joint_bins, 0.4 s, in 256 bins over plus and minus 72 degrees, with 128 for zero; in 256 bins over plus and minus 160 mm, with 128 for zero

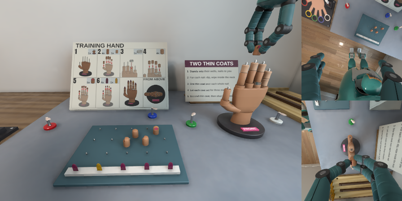R joints 102 99 -82 103 -76 87 -136, 438 -426 252, 5 -1 -100, 95 -31 5, 5, tips 0 -11 144, 12 13 146, -12 9 146. L joints 126 63 -67 110 -55 103 -9, 353 113 405, 0 0 -100, 0 -100 0, 126, tips 0 75 145, 12 -74 147, -12 -74 147. Torso joints 460. Base. Head -20 24. Camera 194 -31 260, 86 -31 -41, -34 -94 0

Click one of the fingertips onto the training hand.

126 129 127 131 126 123 134 0 128 128 128 128 128 128 128 128 128 128 128 128 128 128 128 128 255 128 128 128 128 128 128 128 128 128 128 128 128 128 128 128
